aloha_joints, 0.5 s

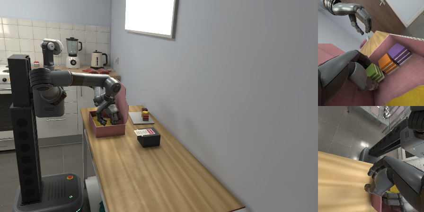R joints 48 127 -39 131 138 -87 -131, 359 -378 945, 37 -7 -93, -83 42 -36, 26, tips 17 25 123, 25 68 124, 6 68 124, -15 69 121. L joints 74 33 -80 115 47 -33 22, 436 -215 854, 21 -29 -93, -2 95 -30, 39, tips 16 -18 123, 26 -73 125, 6 -74 124, -13 -41 61. Torso joints 519. Base. Camera 137 -1598 1478, 38 87 -32, 92 -37 9
[1.288, 0.582, -1.396, 2.010, 0.829, -0.583, 0.379, 0.41, 0.016, -0.018, 0.123, 0.026, -0.073, 0.125, 0.006, -0.074, 0.124, -0.013, -0.041, 0.061, 0.832, 2.215, -0.680, 2.293, 2.402, -1.518, -2.289, 0.28, 0.017, 0.025, 0.123, 0.025, 0.068, 0.124, 0.006, 0.068, 0.124, -0.015, 0.069, 0.121, 0.519, 0.000, 0.000, 0.000]

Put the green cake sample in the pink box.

[1.241, 0.556, -1.416, 1.980, 0.772, -0.570, 0.377, 0.25, 0.016, -0.021, 0.123, 0.026, -0.071, 0.124, 0.006, -0.073, 0.124, -0.013, -0.041, 0.061, 0.832, 2.215, -0.681, 2.293, 2.402, -1.518, -2.290, 0.27, 0.017, 0.025, 0.123, 0.026, 0.068, 0.124, 0.006, 0.068, 0.124, -0.015, 0.069, 0.121, 0.519, 0.000, 0.000, 0.000]
